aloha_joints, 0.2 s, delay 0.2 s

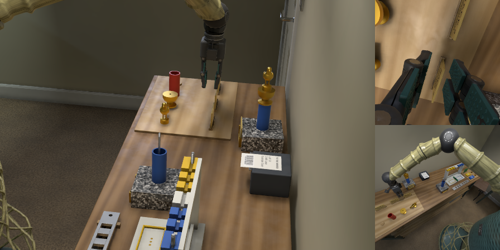R joints 109 6 40 72 131 56 -20, 879 12 135, -2 0 -100, 90 -44 -1, 28. Torso joints 732. Camera 192 -1682 940, 30 83 -47, 95 -32 4
[1.911, 0.100, 0.690, 1.255, 2.287, 0.981, -0.353, 0.25, 0.732]

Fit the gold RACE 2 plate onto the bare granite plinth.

[1.804, -0.015, 0.716, 1.017, 2.312, 1.045, -0.380, 0.25, 0.733]
